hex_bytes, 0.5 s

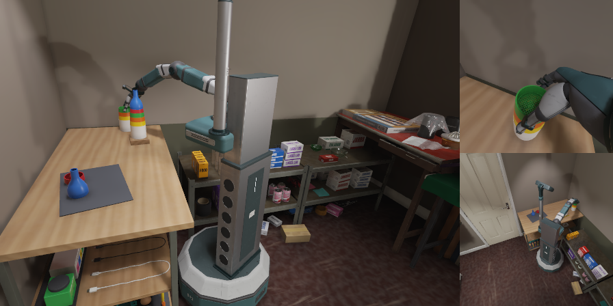R -678 451 1702, -47 87 -16, -33 0 95, 96, tips 15 -8 124, 21 106 124, 4 101 126. Base. Camera 1403, 2 40 92, 100 -6 0

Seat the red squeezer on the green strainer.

9A572C69C82E8097B60968008008008017D2809800800800800800800
